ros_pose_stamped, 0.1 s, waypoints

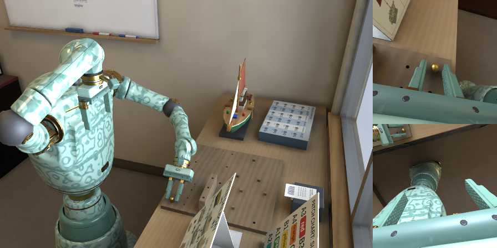R 303 -199 1278, 0 0 -100, 0 -100 0, 110. L 489 -64 877, -1 -76 -65, -100 1 1, 30. Base. Camera 879 -1007 1800, -28 82 -50, 95 32 -1
right_pose: {position: {x: 0.3032, y: -0.1995, z: 1.2784}, orientation: {x: 1.000, y: 0.000, z: 0.000, w: 0.001}}
right_gripper: {position: 0.1100}
left_pose: {position: {x: 0.4894, y: -0.0644, z: 0.8775}, orientation: {x: 0.640, y: -0.645, z: 0.293, w: 0.299}}
left_gripper: {position: 0.0298}
base: {forward: 0.0000, left: 0.0000, turn_left: 0.000}

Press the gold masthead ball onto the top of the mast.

right_pose: {position: {x: 0.3025, y: -0.1988, z: 1.2787}, orientation: {x: 1.000, y: 0.000, z: 0.000, w: 0.000}}
left_pose: {position: {x: 0.4891, y: -0.0675, z: 0.8754}, orientation: {x: 0.635, y: -0.646, z: 0.298, w: 0.300}}
base: {forward: -0.0002, left: 0.0000, turn_left: 0.001}
